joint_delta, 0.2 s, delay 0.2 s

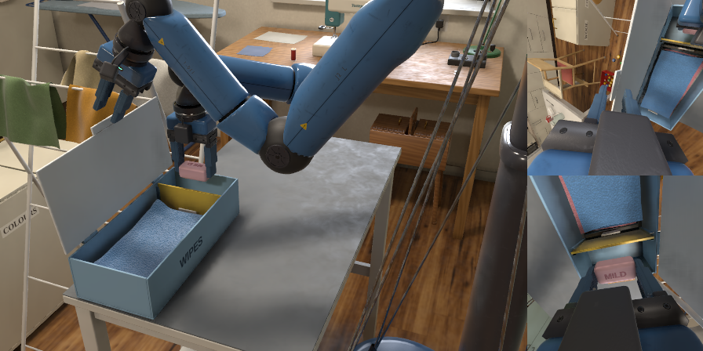R joints -33 34 69 0 -103 -57, 542 87 124, 0 0 -100, 100 0 0, 67. L joints 2 27 111 1 -109 -91, 629 233 304, 50 1 -87, -87 -1 -50, 30. Torso joints 745. Base. Camera -4 1001 679, 34 -81 -48, -92 -38 -1

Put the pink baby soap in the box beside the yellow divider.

R500493416496593495494 B500500500
